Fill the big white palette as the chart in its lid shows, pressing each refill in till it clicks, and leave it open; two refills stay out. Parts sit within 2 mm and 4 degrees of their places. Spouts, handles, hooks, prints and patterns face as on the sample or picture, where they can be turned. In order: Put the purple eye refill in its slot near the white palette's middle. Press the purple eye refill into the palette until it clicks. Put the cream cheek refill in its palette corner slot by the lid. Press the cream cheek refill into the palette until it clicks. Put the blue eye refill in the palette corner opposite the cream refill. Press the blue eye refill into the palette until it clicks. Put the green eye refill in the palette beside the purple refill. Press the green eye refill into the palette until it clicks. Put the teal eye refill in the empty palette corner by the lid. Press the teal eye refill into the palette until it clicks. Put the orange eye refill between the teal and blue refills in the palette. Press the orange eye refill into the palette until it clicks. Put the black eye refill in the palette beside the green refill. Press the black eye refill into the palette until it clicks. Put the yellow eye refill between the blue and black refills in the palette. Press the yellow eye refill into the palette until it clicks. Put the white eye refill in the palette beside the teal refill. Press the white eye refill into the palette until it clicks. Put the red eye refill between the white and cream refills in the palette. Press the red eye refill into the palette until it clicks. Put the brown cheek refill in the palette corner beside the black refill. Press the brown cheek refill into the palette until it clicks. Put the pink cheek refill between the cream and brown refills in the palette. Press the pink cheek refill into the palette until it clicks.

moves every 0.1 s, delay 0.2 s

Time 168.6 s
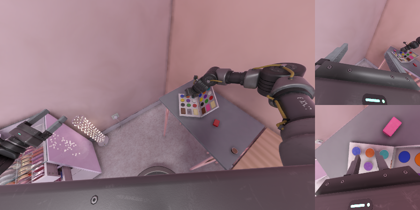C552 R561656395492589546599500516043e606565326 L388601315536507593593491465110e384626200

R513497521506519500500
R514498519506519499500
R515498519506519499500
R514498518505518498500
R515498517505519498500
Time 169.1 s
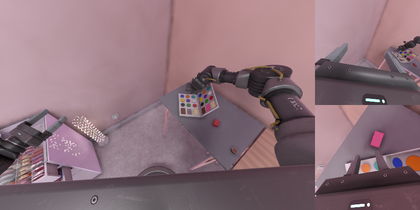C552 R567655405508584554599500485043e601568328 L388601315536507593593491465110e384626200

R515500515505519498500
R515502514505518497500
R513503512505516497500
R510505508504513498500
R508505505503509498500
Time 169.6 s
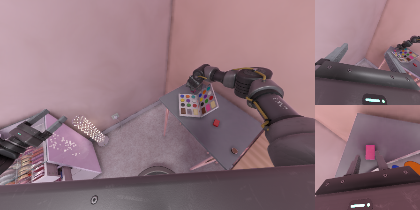C552 R575655413529578555589500454043e590572331 L388601315536507593593491465110e384626200

R506504504502506499500
R503503502
R501502500500501500500
hold
hold
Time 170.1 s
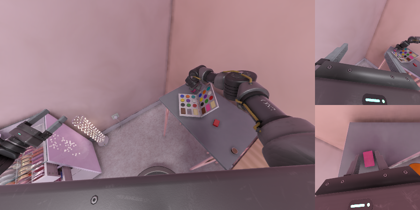C552 R578657416539575553581500441043e582576332 L388602315536507593593491465110e384626200

hold
R500506501500501499500
R500512501500502499500
R499513501
R500507500500501500500
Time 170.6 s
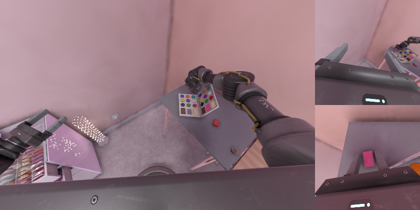C552 R578660417540575553580500440043e579578332 L388601315536507593593491465110e384626200

R500503500
R501500500
hold
R501500500500500500476
hold
hold
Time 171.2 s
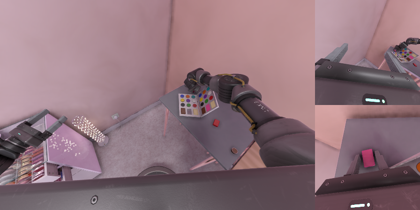C552 R578662417540575552579499439043e577580332 L388601315536507593593491465110e384626200

hold
R500499500
R499494500
R498488498501499500500
R494483491501497500500
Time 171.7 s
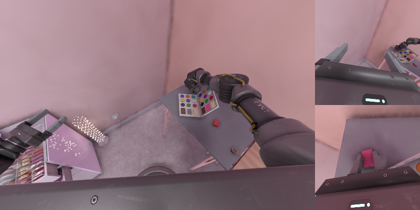C552 R578662417540575552579499439030e578579332 L388601315536507593593491465110e384626200

R489482482500494500500
R482487470500489500500
R477495459500485500500e534487493
R476500451500483500500e535492490
R479501448500484500500e532496489
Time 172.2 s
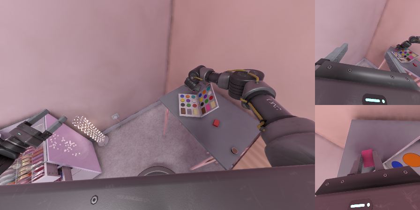C552 R572655407534574557586500449030e593572330 L388602315536507593593491465110e384626200

R483503447500485500500
R485502447500485500500
R486501446499485500500
R487500446499486500500
R489500453499488500500
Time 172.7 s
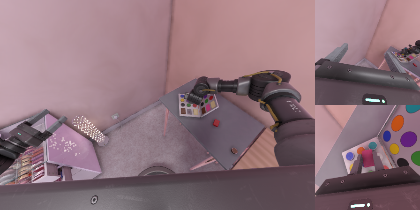C552 R564655384519574565596500472030e605571326 L388602315536507593593491465110e384626200

R491500463499491500500e506499496
R493502474499494500500
R495504484499497500500
R498504492
hold
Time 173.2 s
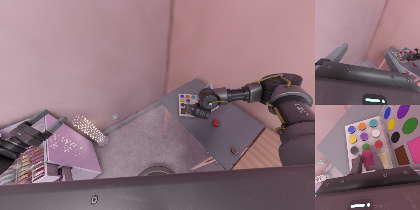C552 R558655362506575566600500491030e611573322 L388602315536507593593491465110e384626200

hold
R500500500
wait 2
R500505500
R501509500
R501510499
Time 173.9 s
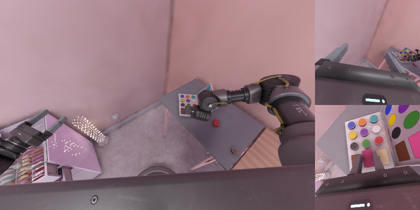C552 R558656360506575566600500491030e611573322 L388602315536507593593491465110e384626200

R500508499
R500507500
R500506500500500500510
R500504500500500500505
hold
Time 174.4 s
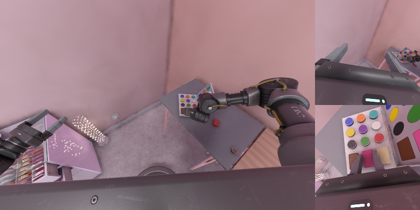C552 R558661360506575566600500491030e612576321 L388602315536507593593491465110e384626200

hold
R500500500
R500495500
R500489500
R500489500
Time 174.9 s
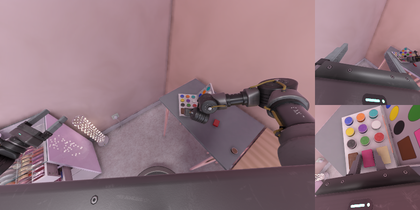C552 R558660360506575566600500491035e612576321 L388602315536507593593491465110e384626200

R500493500500500500482
hold
R500500501
R500502501
R500503500
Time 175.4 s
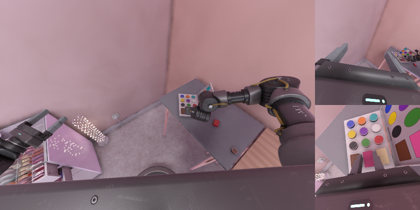C552 R558657360506575566600500491017e612574322 L388602315536507593593491465110e384626200

R500504499
R500506500
R500514501
R501520502
R501521501
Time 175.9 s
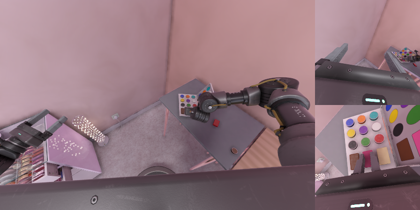C552 R558659361506575566600500491017e612575321 L388602315536507593593491465110e384626200

hold
hold
hold
R501511501
R500501500
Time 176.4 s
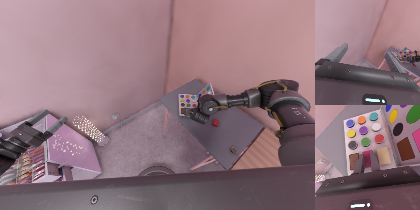C552 R558660362506572569600500491017e613577322 L388602315536506593593491465110e385626202

R500494500
R499487499498499500540
R495477495500495500540
R492472491500491500540
R489467489500486500540e513475497
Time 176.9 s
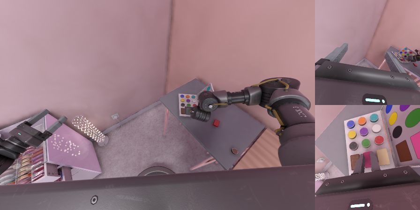C552 R557655360504575566600500494019e612574321 L388602315536507593593491465110e384626200

R487463487500483500540
R488462487500483500526
R489465488500486500500
R492474491500490500500
R495483495500494500500
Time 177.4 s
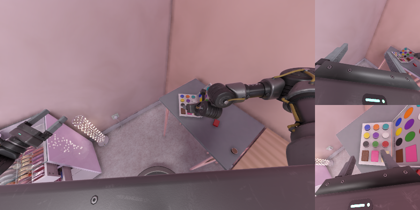C552 R551637354487575565598500520074e620562319 L388602315536507593593491465110e384626200

R498492498500497500500
hold
hold
hold
hold
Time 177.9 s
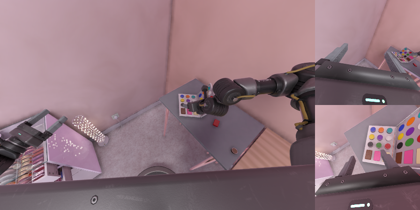C552 R550632352483575564597499526074e621559318 L388602315536507593593491465110e384626200

hold
hold
R500500500
hold
hold
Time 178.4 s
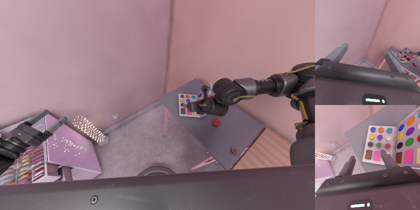C552 R550632352483575564597499526074e621559318 L388602315536507593593491465110e384626200

hold
hold
hold
hold
hold
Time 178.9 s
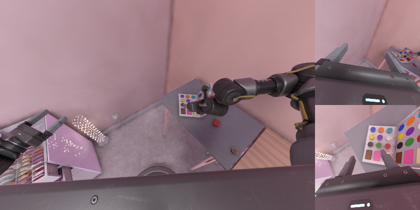C552 R550632352483575564597499526074e621559318 L388602315536507593593491465110e384626200

done
